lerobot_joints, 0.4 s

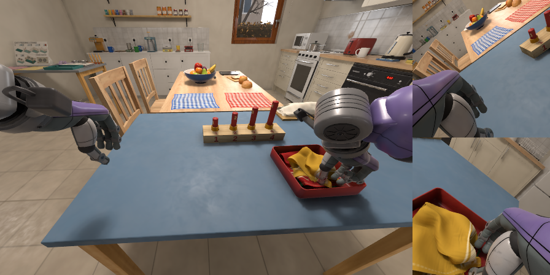R joints 155 64 -114 125 -105 112 -39, 459 -339 37, 0 0 -100, 7 -100 0, 31, tips 15 24 124, 24 70 125, 6 70 125, -10 40 66. L joints 149 66 -82 138 74 -88 72, 473 189 143, 9 0 -100, -100 -1 -9, 25, tips 15 -27 124, 21 -67 125, 4 -67 125, -12 -67 122. Torso joints 202. Base. Camera 235 -4 337, 82 -4 -57, -5 -100 0
{"right_j1.pos": 154.6, "right_j2.pos": 64.3, "right_j3.pos": -114.3, "right_j4.pos": 124.8, "right_j5.pos": -105.1, "right_j6.pos": 112.2, "right_j7.pos": -39.4, "right_grip.pos": 33, "right_thumb_x.pos": 15.0, "right_thumb_y.pos": 23.8, "right_thumb_z.pos": 124.0, "right_index_x.pos": 23.6, "right_index_y.pos": 70.1, "right_index_z.pos": 125.3, "right_middle_x.pos": 6.4, "right_middle_y.pos": 70.0, "right_middle_z.pos": 125.1, "right_ring_x.pos": -9.9, "right_ring_y.pos": 40.0, "right_ring_z.pos": 66.2, "left_j1.pos": 149.1, "left_j2.pos": 66.2, "left_j3.pos": -82.4, "left_j4.pos": 137.8, "left_j5.pos": 74.3, "left_j6.pos": -88.2, "left_j7.pos": 71.5, "left_grip.pos": 26, "left_thumb_x.pos": 14.8, "left_thumb_y.pos": -26.7, "left_thumb_z.pos": 124.1, "left_index_x.pos": 20.7, "left_index_y.pos": -66.8, "left_index_z.pos": 125.1, "left_middle_x.pos": 4.1, "left_middle_y.pos": -67.0, "left_middle_z.pos": 125.1, "left_ring_x.pos": -12.1, "left_ring_y.pos": -67.5, "left_ring_z.pos": 121.5, "t1.pos": 201.5, "forward.pos": 0.0, "left.pos": 0.0, "turn_left.pos": 0.0}

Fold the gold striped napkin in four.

{"right_j1.pos": 153.6, "right_j2.pos": 64.2, "right_j3.pos": -114.6, "right_j4.pos": 125.1, "right_j5.pos": -105.8, "right_j6.pos": 111.6, "right_j7.pos": -38.7, "right_grip.pos": 33, "right_thumb_x.pos": 15.2, "right_thumb_y.pos": 24.3, "right_thumb_z.pos": 124.1, "right_index_x.pos": 24.1, "right_index_y.pos": 69.9, "right_index_z.pos": 125.3, "right_middle_x.pos": 6.4, "right_middle_y.pos": 69.6, "right_middle_z.pos": 125.1, "right_ring_x.pos": -9.9, "right_ring_y.pos": 40.0, "right_ring_z.pos": 66.7, "left_j1.pos": 149.1, "left_j2.pos": 66.2, "left_j3.pos": -82.4, "left_j4.pos": 137.8, "left_j5.pos": 74.3, "left_j6.pos": -88.2, "left_j7.pos": 71.5, "left_grip.pos": 27, "left_thumb_x.pos": 14.7, "left_thumb_y.pos": -26.2, "left_thumb_z.pos": 124.8, "left_index_x.pos": 20.7, "left_index_y.pos": -67.5, "left_index_z.pos": 125.2, "left_middle_x.pos": 3.9, "left_middle_y.pos": -66.8, "left_middle_z.pos": 125.5, "left_ring_x.pos": -12.1, "left_ring_y.pos": -67.7, "left_ring_z.pos": 121.6, "t1.pos": 201.5, "forward.pos": -0.1, "left.pos": 0.0, "turn_left.pos": 0.0}
